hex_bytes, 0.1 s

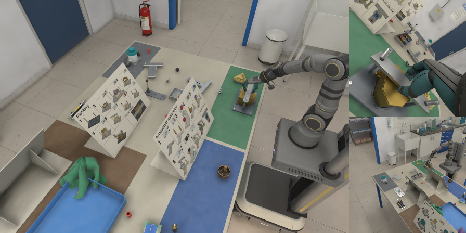R 430 932 965, -1 100 3, -92 -2 40, 24, tips 12 22 104, 17 59 105, 3 59 105. Base. Camera 1032, -1 77 64, 100 1 0

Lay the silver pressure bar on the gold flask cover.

800800800800800800AD57F976A82180186480F7FF84380E800800800
